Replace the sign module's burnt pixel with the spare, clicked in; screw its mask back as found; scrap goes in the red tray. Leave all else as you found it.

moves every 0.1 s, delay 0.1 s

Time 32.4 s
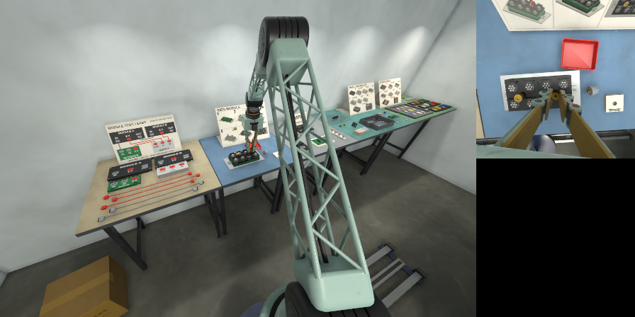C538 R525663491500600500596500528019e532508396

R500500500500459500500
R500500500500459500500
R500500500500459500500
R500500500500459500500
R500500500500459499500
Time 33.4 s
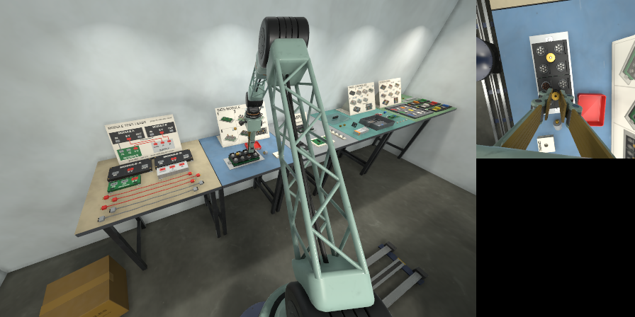C538 R525663491500600500477500597019e532508396

R500500500500459500500
R500500500500459500500
R500500500500459500500
R500500500500459500510
R500500500500469500500
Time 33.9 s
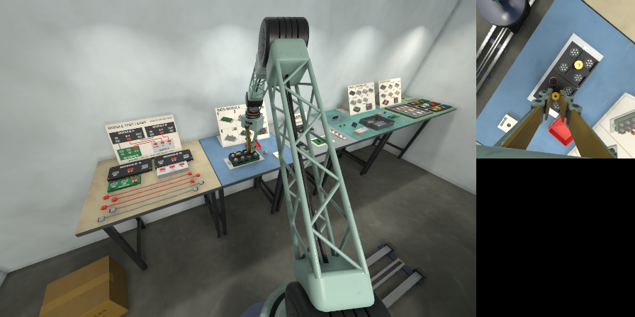C538 R525663491500600500417500556019e532508397

R500500500500485500500
hold
hold
hold
R500500500500517500500
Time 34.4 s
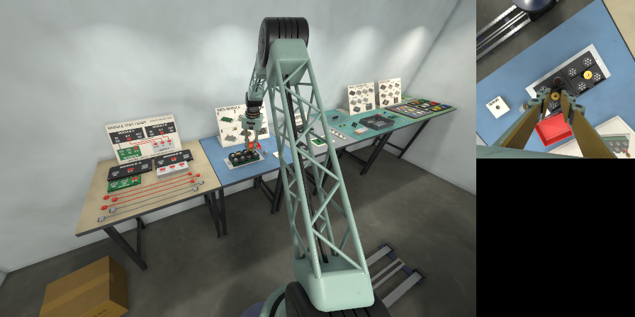C538 R525663491500600500405500530029e532508397

R500500500500534500500
R500500500500542500500
R500500500500541500500
R500500500500541500500
R500500500500541500500
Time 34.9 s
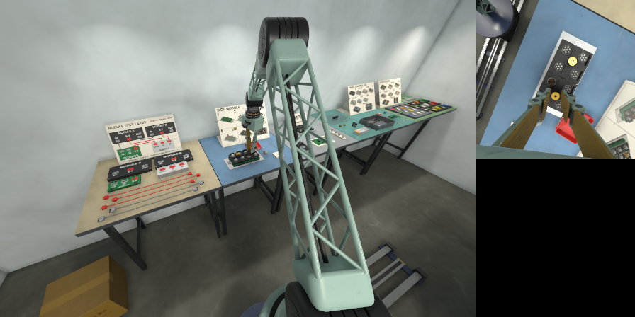C538 R525663491500600500439500579029e532508397

R500500500500541500500
R500500500500541500500
R500500500500541500500
R500500500500541500500
R500500500500541500500
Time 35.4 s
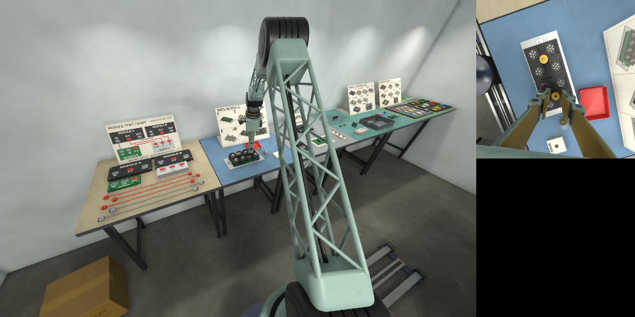C538 R525663491500600500510500599029e533508396

R500500500500541500500
R500500500500541500500
R500500500500542500500
R500500501500541500500
R500500501500541500500
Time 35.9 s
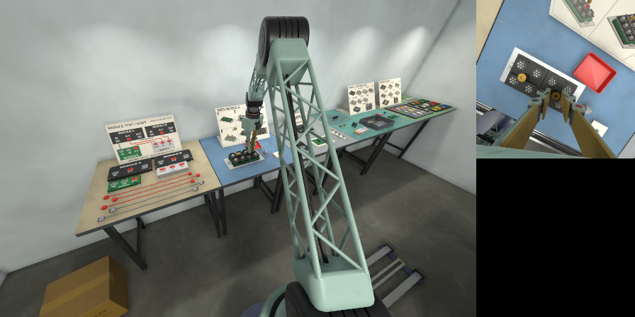C538 R525663491500600500576500565029e533508396

R500500500500541500500
R500500499500541500500
R500500500500541500500
R500500500500541500500
R500500500500541500500
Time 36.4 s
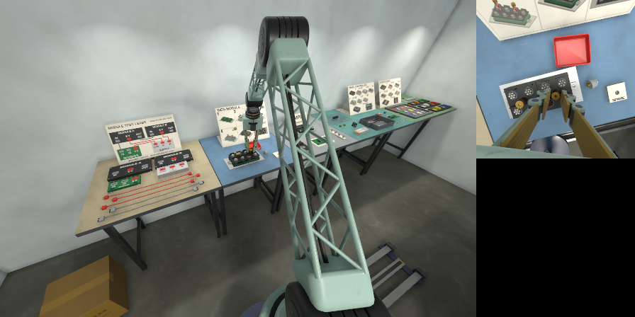C538 R525663491500600500600500495029e532508396

R500499500500541500500
R500500500500541500500
R500500500500541500500
R500500500500541500500
R500500500500541500500
